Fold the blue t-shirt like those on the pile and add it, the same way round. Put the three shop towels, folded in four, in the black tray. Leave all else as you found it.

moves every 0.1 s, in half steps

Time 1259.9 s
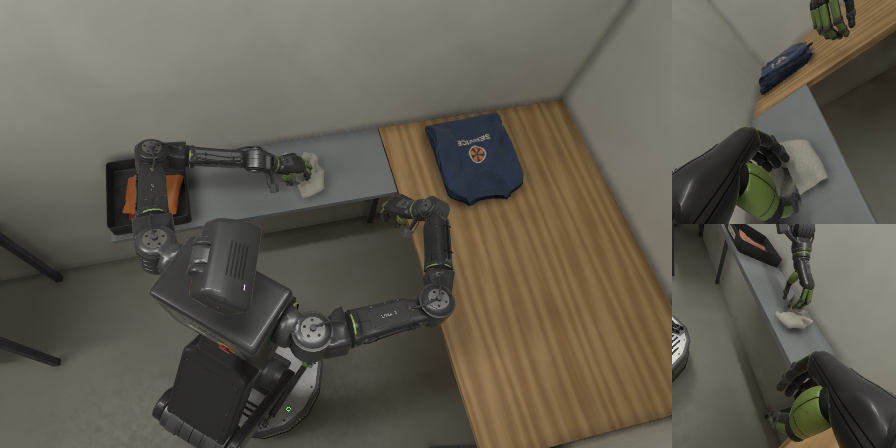C564 R561843418500600500424500564025t515527625i521566625m504566625r487567622l472568609e574785331 L486852459514599506410515460042t515481624i521425626m504425625r488424621l473422609e383789436

L523510510500496502500
L519514508498496504500
L519516508498498504500e537498507
L515518509498498504500e533500505
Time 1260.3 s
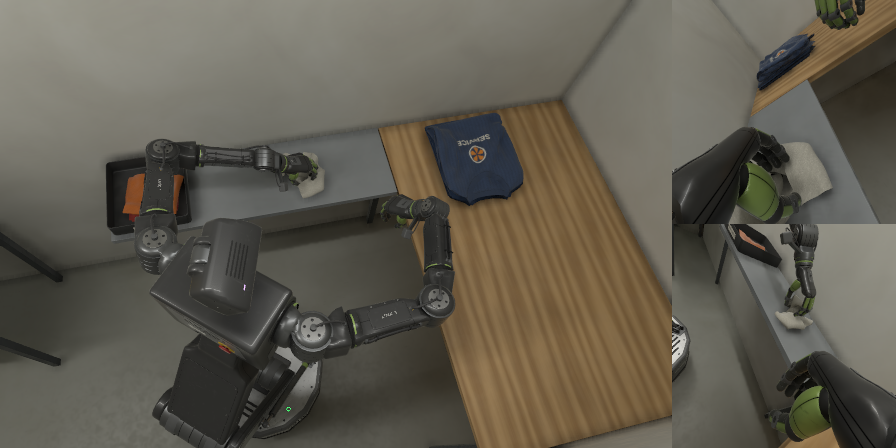C564 R561843418500600500424500564025t515527625i521566625m504566625r487567622l472568609e574785330 L490856462511599505410512458042t515481624i521425626m504425625r488424621l473422609e390790437

L513518507498498504500
L508518503498498504500
L504514504
L502506500
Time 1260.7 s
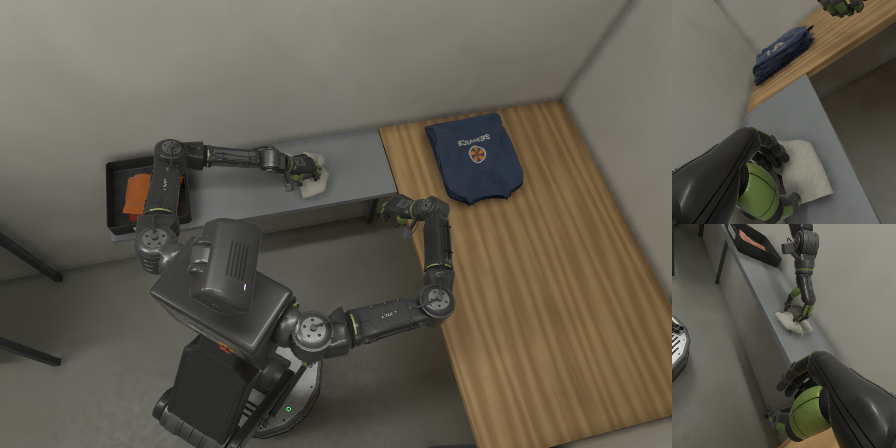C564 R561843418500600500424500564025t515527625i521566625m504566625r487567622l472568609e574785330 L493860463508600504410509456042t515481624i521425626m504425625r488424621l473422609e395791438

hold
hold
hold
Lt500508500i500492500m500492500r500492500l500494500
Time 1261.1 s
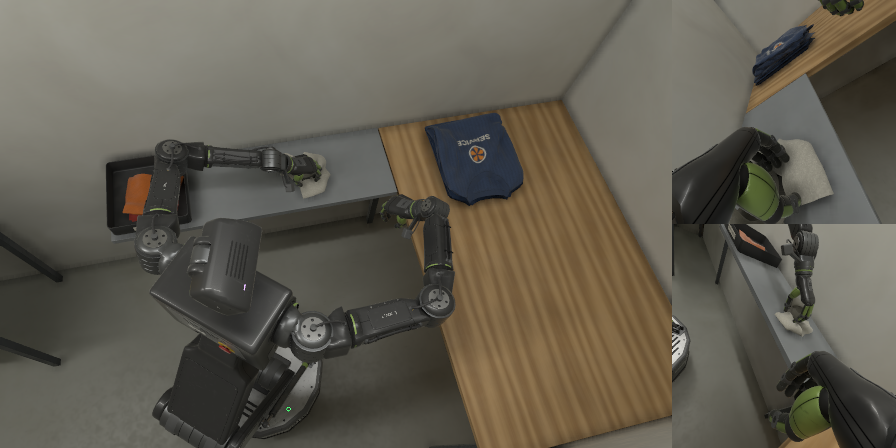C564 R561843418500600500424500564025t515527625i521566625m504566625r487567622l472568609e574785330 L493860463508600504410509456043t515482624i521424626m504424625r488424621l473422609e395791438

L496498498502502498500
L492500497502502496500l500495500
L490500497501502494500l500497500
L492500497503504494500l500498500
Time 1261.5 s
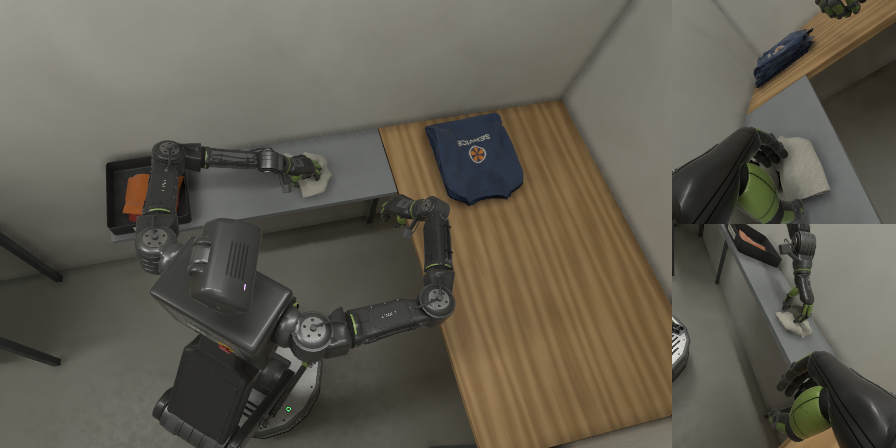C564 R561843418500600500424500565025t515527625i521566625m504566625r487567622l472568609e574785330 L492860463511599505410512458058t515489624i521417626m504417625r488416621l473415609e393792437

L493500495505504491500
L493502495505504491500
L494502497503504492500
L493502495503502490500
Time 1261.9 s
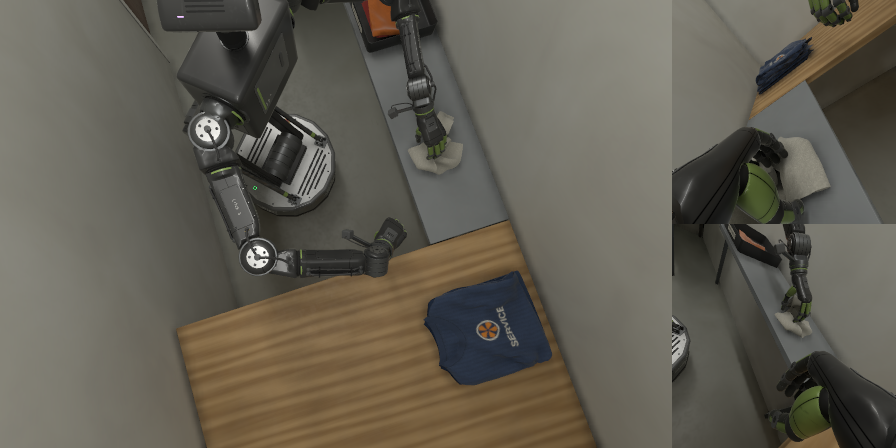C583 R540778275500600500558500581025t515527625i521566625m504566625r487567622l472568609e454720255 L579796349509598483454519587058t515489624i521417626m504417625r488416621l473414609e545729448

L496502506490502496500
L496502504490502496500
L496502502490502494500
L496504504492502494500
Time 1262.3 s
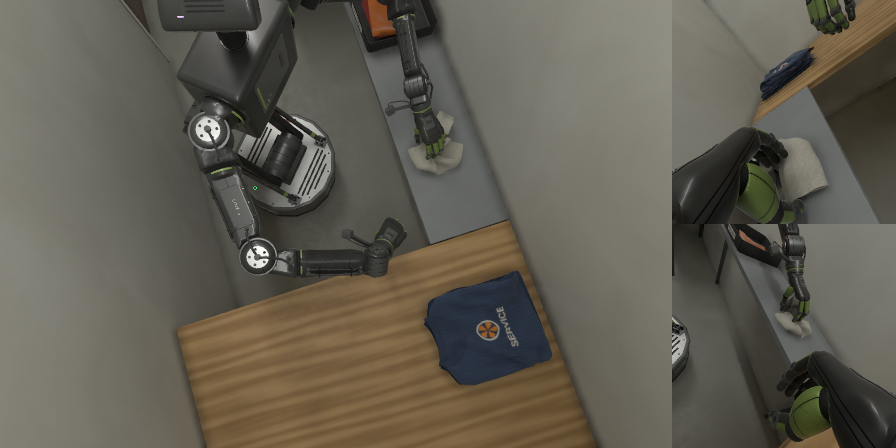C583 R540778275500600500558500581025t515527625i521566625m504566625r487567622l472568609e454720255 L579797350513596476456527585058t515489624i521417626m504417625r488416621l473414609e543733452

L496504504492502496500
L496502502494502498500
L498502500494502498500
L498500500
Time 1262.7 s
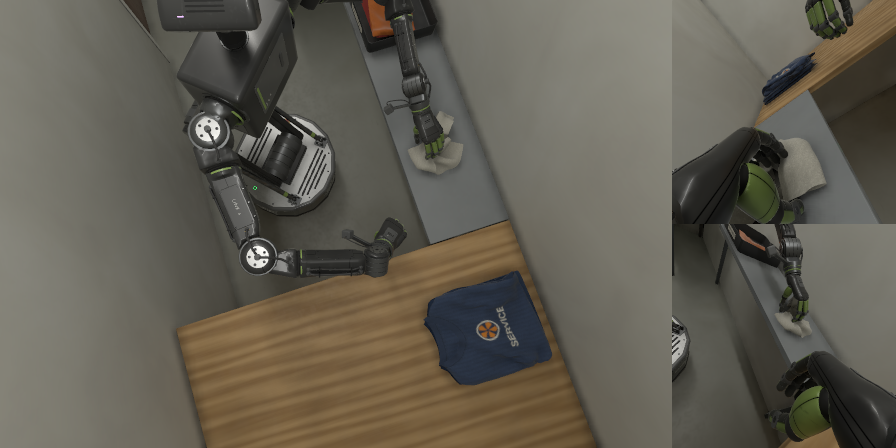C583 R540778275500600500558500581025t515527625i521566625m504566625r487567622l472568609e454720255 L578797350514595472458532585058t515489624i521417626m504417625r488416621l473414609e541735454

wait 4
Lt500501500
hold
hold
Lt500490500i500509500m500510500r500510500l500509500
Lt500488500i500512500m500512500r500512500l500512500
L498500502t500488500i500512500m500511500r500511500l500511500
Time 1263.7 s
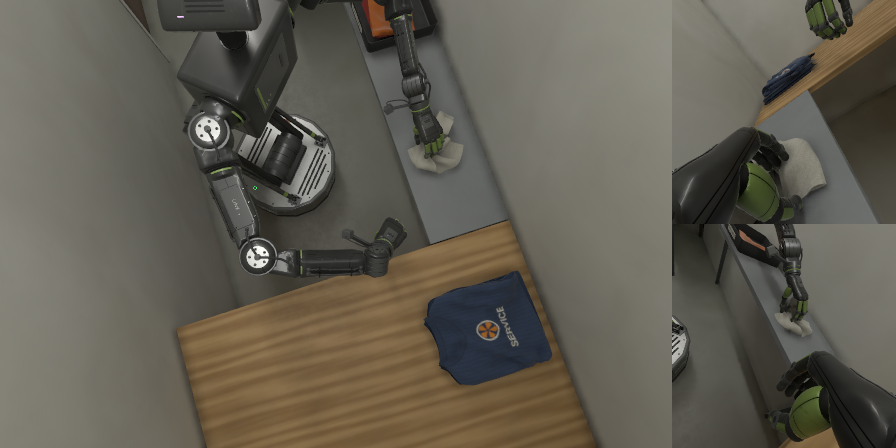C583 R540778275500600500558500582025t515527625i521566625m504566625r487567622l472568609e454720255 L578797350514595471458532585047t515484624i521422626m504422625r488422621l473420610e541736454

Lt501494499i500504499m500502499
Lt502481495i500510497m500505498r500506500l500505500
Lt503470490i500516495m501509497r500505500l500505500
Lt502477492i500513497m501508498
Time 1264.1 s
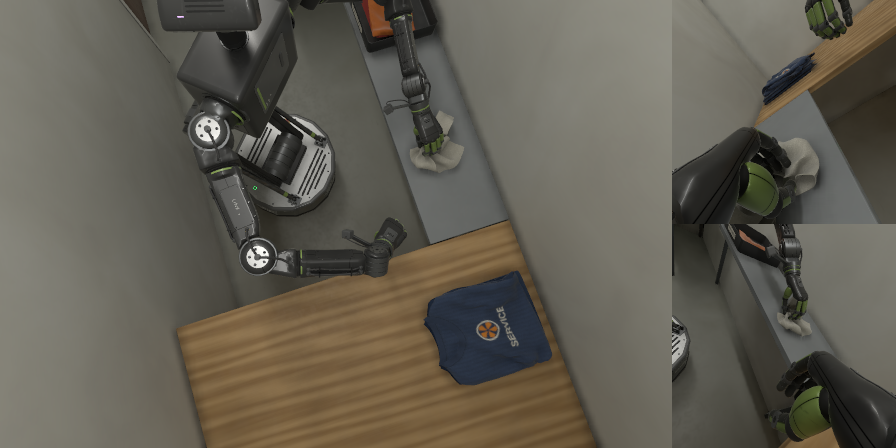C583 R540778276500600500558500582025t515527625i521566625m504566625r487567622l472568609e454720255 L578798350514595471458532585010t517461620i521438623m504433623r488433621l473431609e541736454

Lt501491497m500505499r500504500l500505500
L498500502t499503502i500502500m500502501r500505500l500505500
Lt499507504i500500501m500501502r500505500l500505500
L498500502t499509504r500504500
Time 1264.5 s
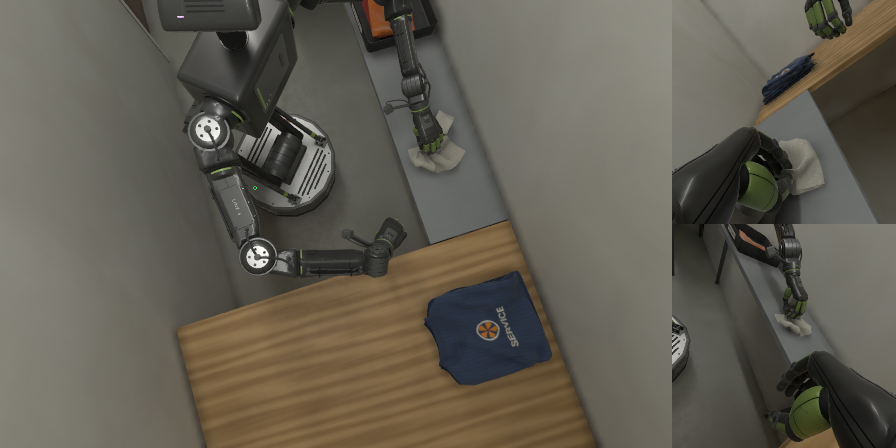C583 R540778275500600500558500581025t515527625i521566625m504566625r487567622l472568609e454720255 L578798350514595471458532585004t516458620i521441623m504438624r488438621l473436609e541736454

L498500502t499507503i500499501r500503500l500503500
Lt500505502i500499501r500503500l500503500
L500500502t499510502i500494502m500496501r500497500l499497500
Lt500511502i500491501m500493501r500491500l500489500
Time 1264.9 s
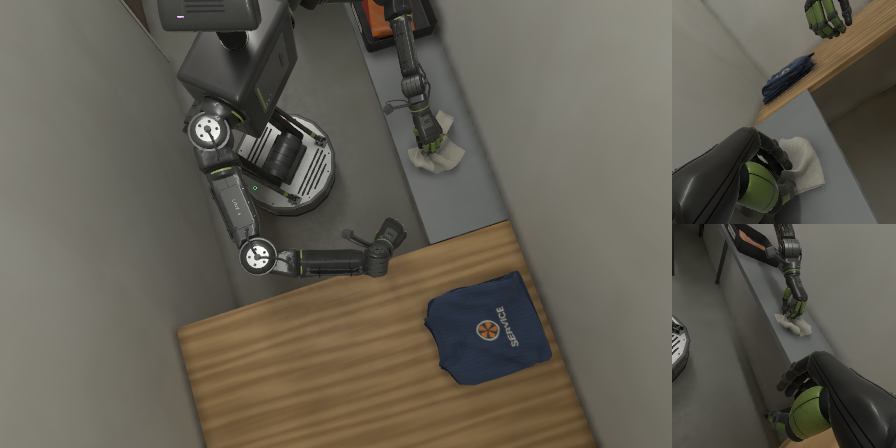C583 R540778275500600500558500581025t515527625i521566625m504566625r487567622l472568609e454720255 L578798350514595471458532585015t515467623i521438625m504437625r488441621l473439610e541736454

L498500500r500490500
Lr500493500
hold
L498498502t500503500
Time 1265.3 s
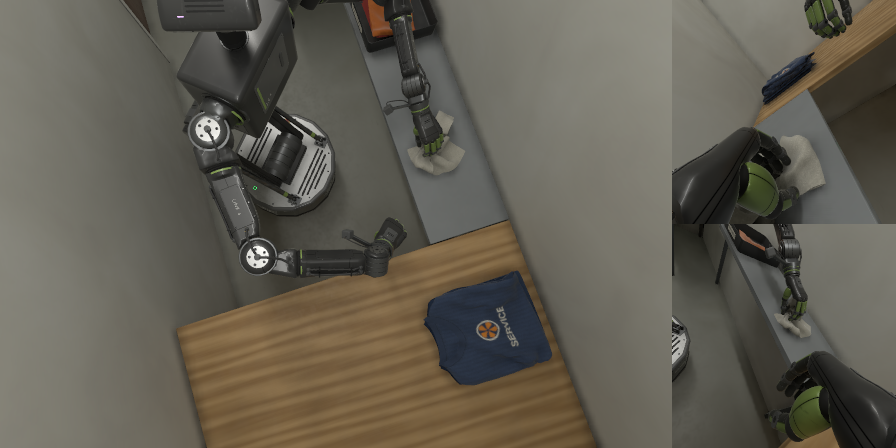C583 R540778275500600500558500581025t515527625i521566625m504566625r487567622l472568609e454720255 L578798350514595471458532585028t515474624i521431625m504431626r488430621l473428610e541736454

hold
Lt500503500
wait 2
Lt500496500i500504500m500505500r500504500l500505500
L498500502502500500500
